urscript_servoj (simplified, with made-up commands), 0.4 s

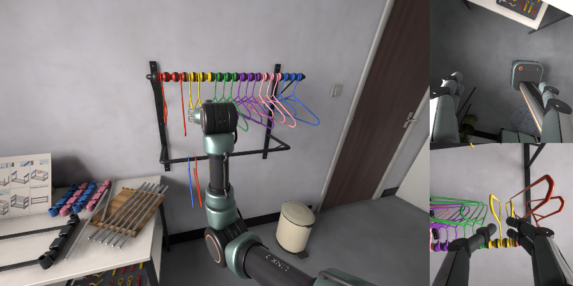R joints 57 -4 116 -21 -94 -88, 643 -289 514, 94 -29 -18, 30 95 3, 16, tips 0 -17 146, 12 16 147, -12 17 147. L joints 16 124 119 -53 90 -66, 349 400 353, 0 0 -100, 0 -100 0, 126, tips 0 75 145, 12 -74 147, -12 -74 147. Torso joints 595. Base. Head -30 23. Camera 133 -45 642, 80 -46 -39, -50 -87 0
right: servoj([1.0033, -0.0722, 2.0268, -0.3617, -1.6358, -1.5355])
right: rq_move(222)
right: set_thumb([0.000, -0.017, 0.146])
right: set_index([0.012, 0.016, 0.147])
right: set_middle([-0.012, 0.017, 0.147])
left: servoj([0.2874, 2.1559, 2.0725, -0.9226, 1.5646, -1.1576])
left: rq_move(0)
left: set_thumb([0.000, 0.075, 0.145])
left: set_index([0.012, -0.074, 0.147])
left: set_middle([-0.012, -0.074, 0.147])
set_torso([0.595])
set_base([0.000, 0.000, 0.0000])
set_head([-0.5247, 0.4024])

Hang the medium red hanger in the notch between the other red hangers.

right: servoj([0.7043, -0.0720, 2.1780, -0.3538, -1.4950, -1.5126])
right: set_thumb([0.000, -0.018, 0.146])
left: servoj([0.2857, 2.1573, 2.0721, -0.9223, 1.5625, -1.1582])
set_base([0.000, 0.000, 0.0002])
